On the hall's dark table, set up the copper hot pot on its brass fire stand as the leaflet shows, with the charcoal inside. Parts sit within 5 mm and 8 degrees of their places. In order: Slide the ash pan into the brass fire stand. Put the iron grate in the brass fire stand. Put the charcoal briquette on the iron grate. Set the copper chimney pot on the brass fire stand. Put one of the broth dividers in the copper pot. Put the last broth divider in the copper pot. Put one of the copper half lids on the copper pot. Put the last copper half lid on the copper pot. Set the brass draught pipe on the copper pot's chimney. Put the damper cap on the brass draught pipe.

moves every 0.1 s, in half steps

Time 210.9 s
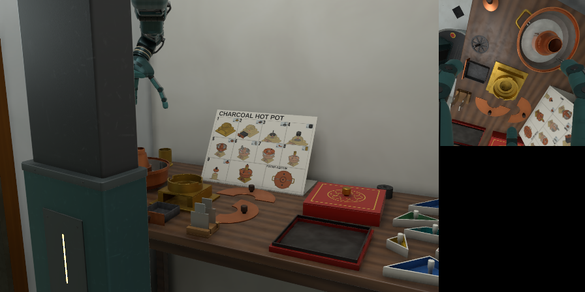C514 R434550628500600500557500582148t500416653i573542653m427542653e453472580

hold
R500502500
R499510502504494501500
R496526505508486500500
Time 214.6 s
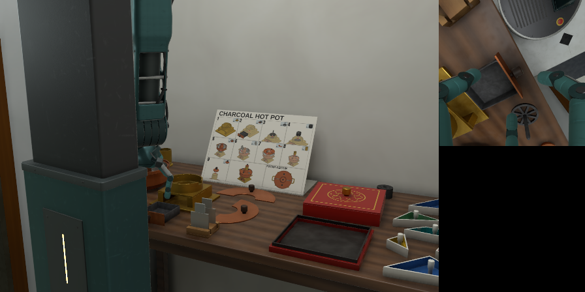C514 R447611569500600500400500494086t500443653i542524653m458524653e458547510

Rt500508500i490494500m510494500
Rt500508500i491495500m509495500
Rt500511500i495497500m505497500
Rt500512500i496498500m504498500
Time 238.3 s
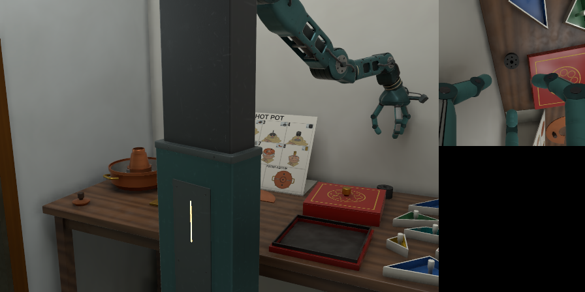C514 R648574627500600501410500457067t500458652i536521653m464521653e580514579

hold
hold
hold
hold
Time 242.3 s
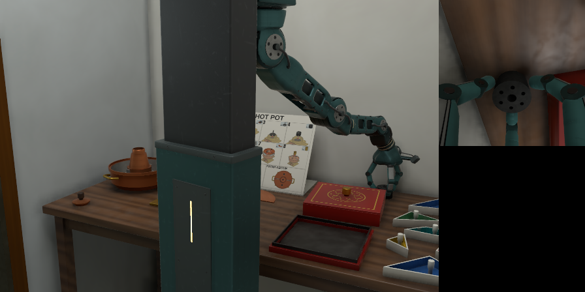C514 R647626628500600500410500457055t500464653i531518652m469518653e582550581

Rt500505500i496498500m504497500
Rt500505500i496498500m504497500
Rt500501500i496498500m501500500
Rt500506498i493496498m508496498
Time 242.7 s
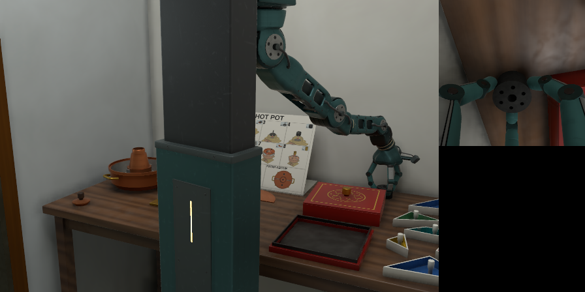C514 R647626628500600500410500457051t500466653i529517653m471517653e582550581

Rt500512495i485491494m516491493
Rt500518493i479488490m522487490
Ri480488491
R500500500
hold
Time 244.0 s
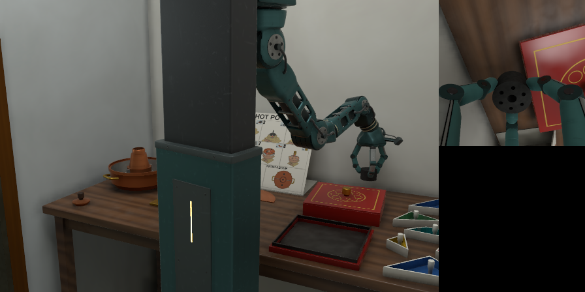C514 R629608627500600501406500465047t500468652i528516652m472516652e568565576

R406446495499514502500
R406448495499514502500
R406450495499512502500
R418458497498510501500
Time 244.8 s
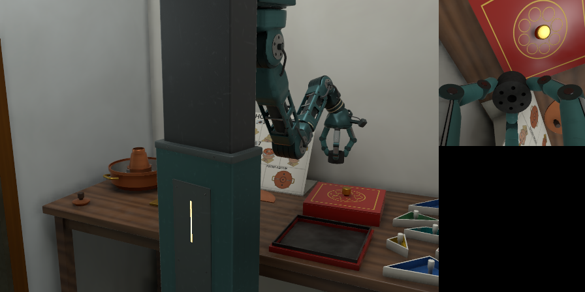C514 R602593625500600500403500478047t500468652i528516652m472516652e554572576

hold
hold
B498500497
B493500489
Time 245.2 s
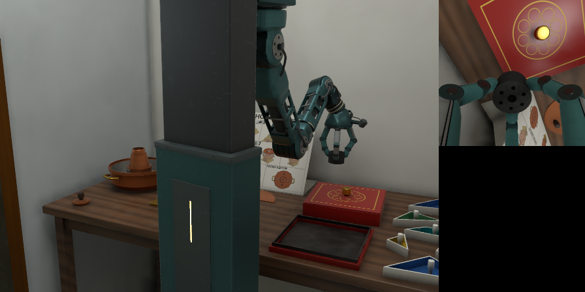C514 R602593625499600500402499478047t500468652i528516652m472516652e554572576

B485500478
B477501468
R500496494 B471501458
B465501450
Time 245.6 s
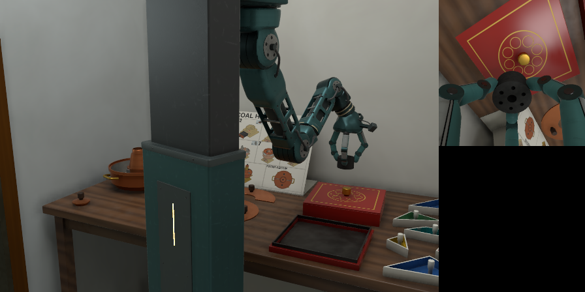C514 R606593606499600500401499489047t500468652i528516652m472516652e553572565

B460502443
B455503435
R499498498 B451503429
R499496498501502498500 B448503427
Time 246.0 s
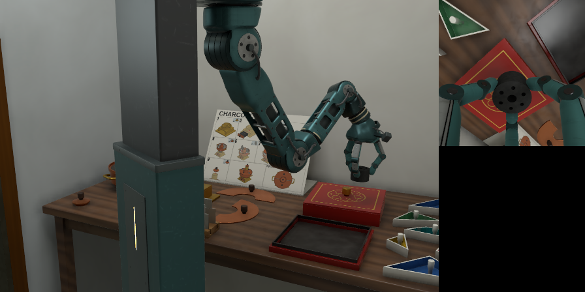C514 R607593571499600500400499510047t500468652i528516652m472516652e547572543

B447504424
B447504422
B447504423
B448504426
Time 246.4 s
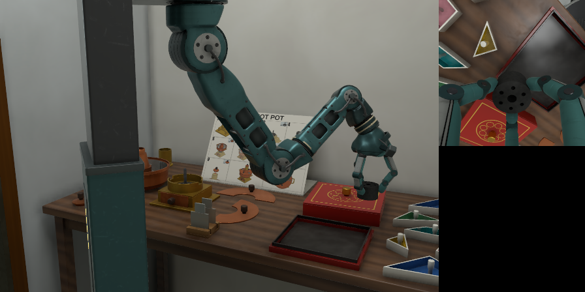C514 R599593531500600500406500534047t500468652i528516652m472516652e534572518

B451504429
B455503436
B459503443
B464502449
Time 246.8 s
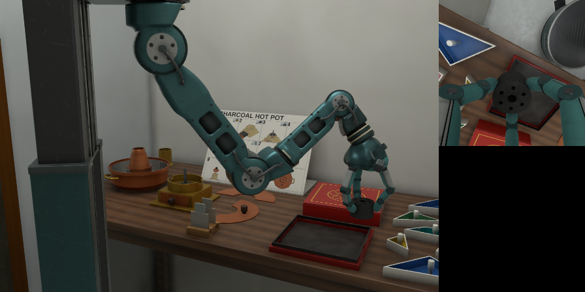C514 R585593500500600500414500552047t500468652i528516652m472516652e518572500

R501502502 B470502458
B477501467
R501500502 B484501477
B492501487
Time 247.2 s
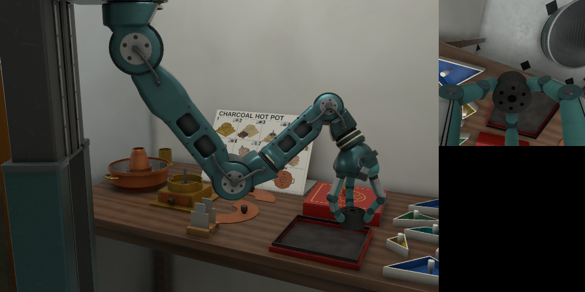C514 R577593488501600500419500559047t500468652i528516652m472516652e508572492

R503502503 B498501497
B500501505
B500501512
R500498500500498500500 B500501521
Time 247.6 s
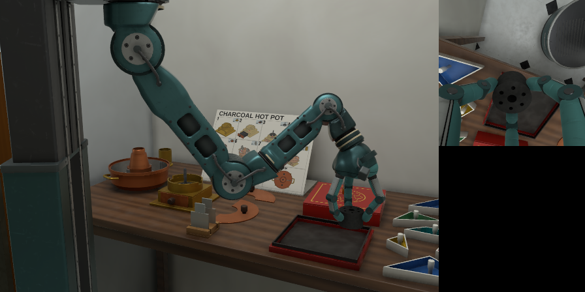C514 R577593491500600500418500557047t500468652i528516652m472516652e507572493

R498498501 B500501530
B500501538
R499500502 B500501545
R501500502 B500501551
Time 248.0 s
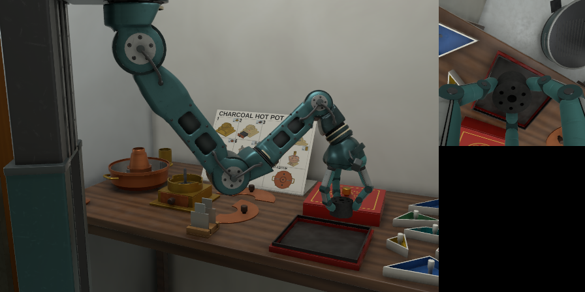C514 R575593508500600500411500546047t500468652i528516652m472516652e506572500

B500501558
B500501564
R498498501 B500501568
B499501572
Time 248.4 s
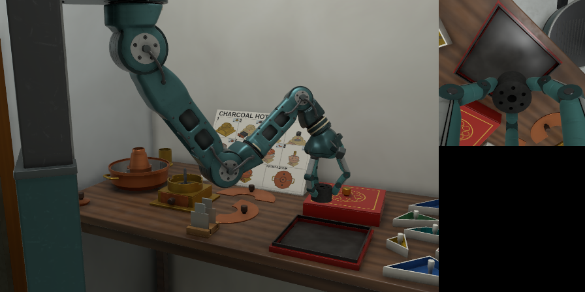C514 R567593535500600500404500527047t500468652i528516652m472516652e502572513

B499501575
B499501579
B500501581
B500501582
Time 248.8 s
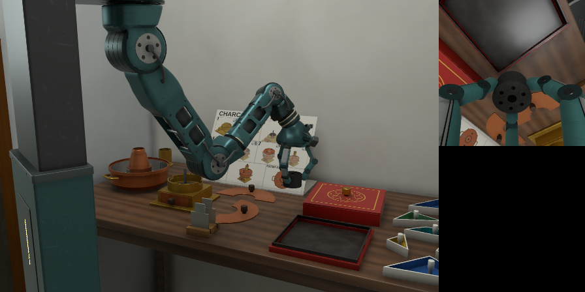C514 R554593561500600500400500506047t500468652i528516652m472516652e494572527

B499501582
B499501581
B499501580
B499501578
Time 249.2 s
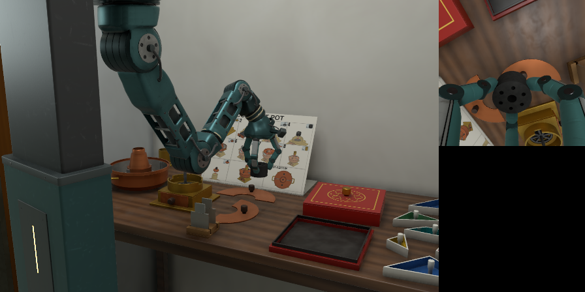C514 R532593587500600500402500481047t500468652i528516652m472516652e482572539

B499501575
B499501571
B499502566
B499502562
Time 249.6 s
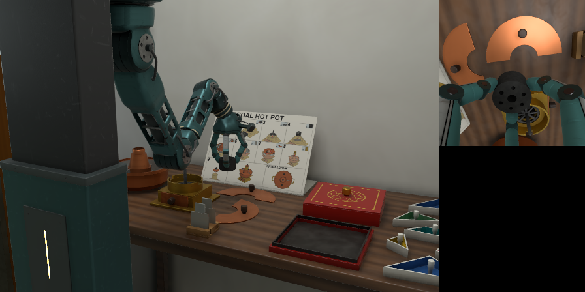C514 R505593606500600500409500458047t500468652i528516652m472516652e469572547

B499502556
B499502549
B499502543
R502500501 B499502536
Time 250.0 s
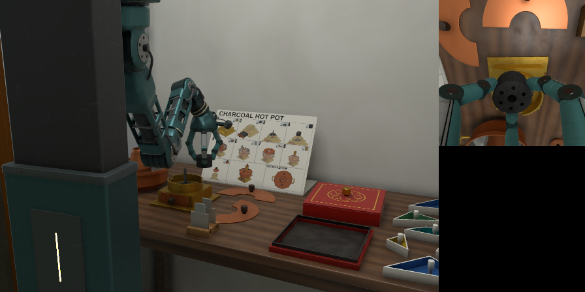C514 R486593614500600500416500445047t500468652i528516652m472516652e459572551

B499502528
R502498499 B499502520
B499502512
R502500499
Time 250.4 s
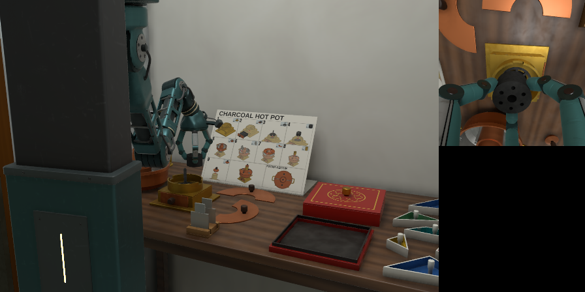C514 R480593616500600500420500441047t500468652i528516652m472516652e455572552

hold
hold
hold
R494500500 B500500500
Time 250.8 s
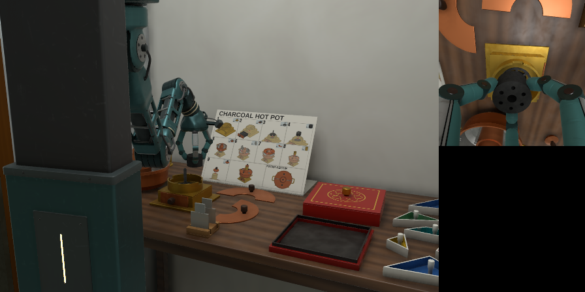C514 R480593616500600500419500441047t500468652i528516652m472516652e455572552

R468504503500496500500t500515495i480489491
R444508506500494500500
R457506504500496500500
R485502502
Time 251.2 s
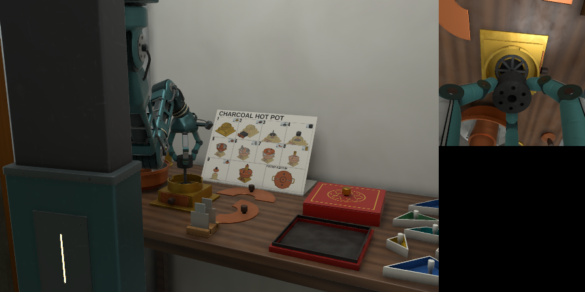C514 R471595617500600500421500438047t500468652i528516652m472516652e451573551

hold
hold
hold
hold
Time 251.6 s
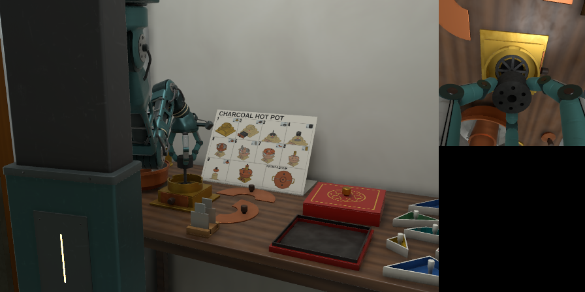C514 R472595617500600500421500438047t500468652i528516652m472516652e451573551

R498508499
R498520499
R500532500
R500538500
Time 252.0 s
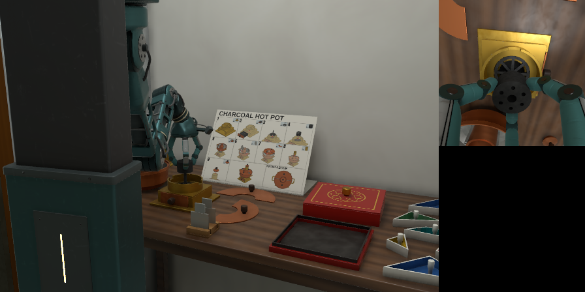C514 R472600617500600500421500438047t500468652i528516652m472516652e451574550

R500546500
R500550500
R500542500
R500530500
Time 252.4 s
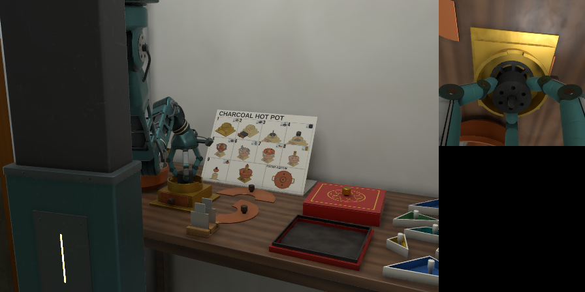C514 R472609617500600500421500438047t500468652i528516652m472516652e451576546

R500522500
R500516500
hold
R501502498
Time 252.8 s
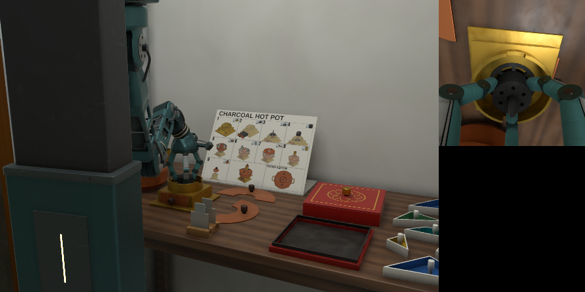C514 R472612617500600500421500438047t500468652i528516652m472516652e450577545

hold
R500502500
Rt500512496i485492494m516490493
Rt500504499i495497498m505497498
Rt500499500i501500500m499500500
Rt500499500
Rt500498500i501501500m499501500
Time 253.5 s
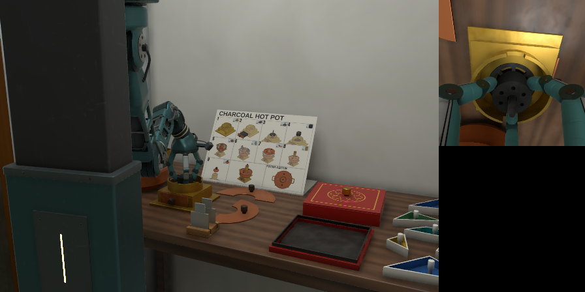C514 R472612617500600500421500438051t500466652i529517652m471517652e450577545

Rt500498500i502501500m498501500
Rt500498500i502501500m498501500
Rm498501500
Rt500499500
Rt500499500i501501500
Rt500499500
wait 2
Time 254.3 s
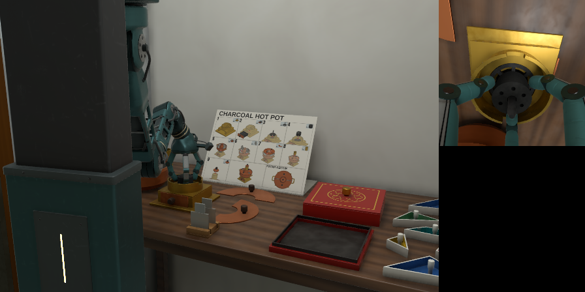C514 R472612617500600500421500438057t500463652i532519652m468518652e450577545

R500474500t500497500i502501500m497501500
R498448501500498500500t500499500i501501500m499501500
R491428510500496500500
R479422521498492499500
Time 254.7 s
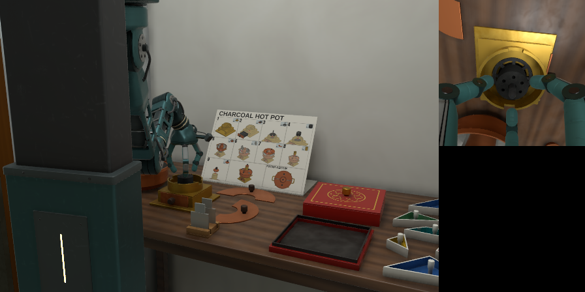C514 R471603618500600501422500437060t500462652i533519652m467519652e451575548

R457438541498482499500
R434462560500474500500
R425476570500472500500
R425482572500470500500
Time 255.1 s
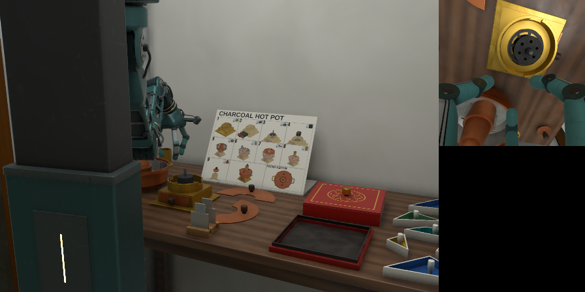C514 R458592630500600500434500425060t500462652i533519652m467519652e446567559

R425482572500470500500
R425482572502470501500
R425482572501470502500
R425482572502470501500
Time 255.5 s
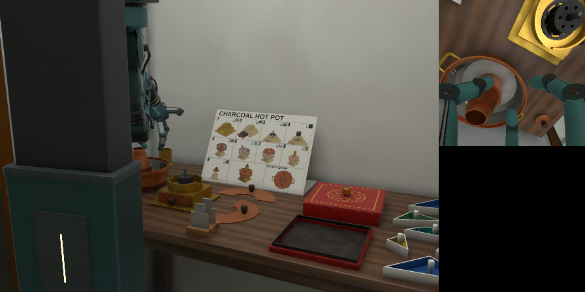C514 R444589644500600499451500413060t500462652i533519652m467519652e439556570

R425482572502470501500
R430484567502472501500
R445486553502478501500
R463490535502486501500
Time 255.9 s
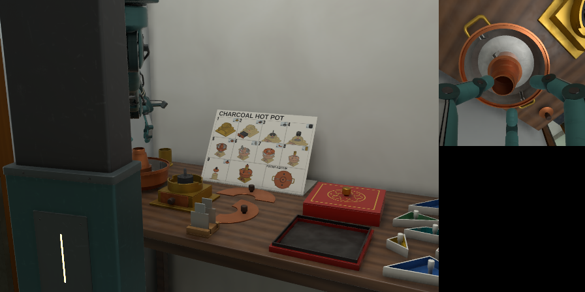C514 R426585660501600499472499404060t500462652i533519652m467519652e432541579

R482494518502492501500
hold
hold
hold
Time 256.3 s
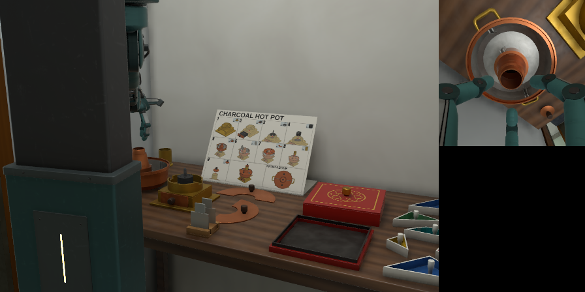C514 R424584662501600500476500403060t500462652i533519652m467519652e431538581

hold
R501522502t500502500i498499500m502499500
R501542502t500503500i497498500m504498500
R502550501t500508498i490494498m510494497
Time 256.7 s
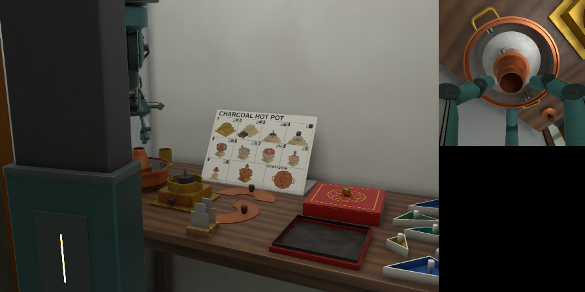C514 R424589662500600500475500403056t500464652i532518652m468518652e432538581

R502548501t500501500i499499500m502499500
R500540500i502501501m498501501
R500528500
R500514500
